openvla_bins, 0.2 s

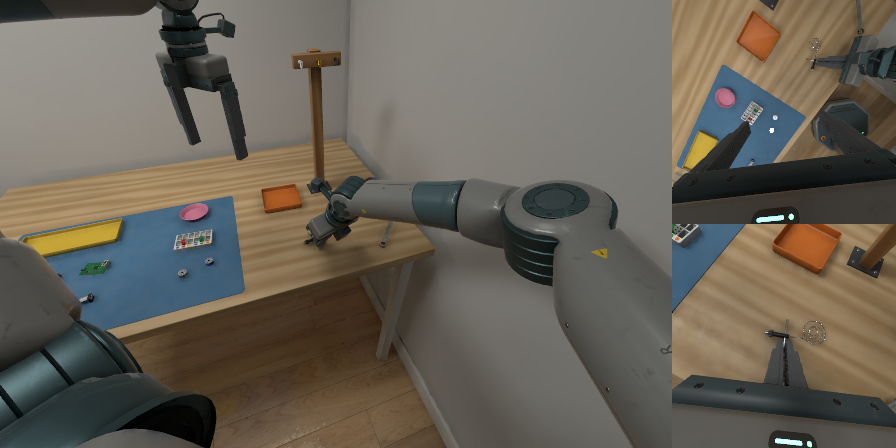R -47 48 801, -31 40 87, 78 -41 47, 4. L -250 -165 589, 0 75 66, 87 32 -37, 128. Camera 583, 0 -75 -66

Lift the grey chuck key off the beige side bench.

132 110 111 126 128 128 1 128 128 128 128 128 128 255
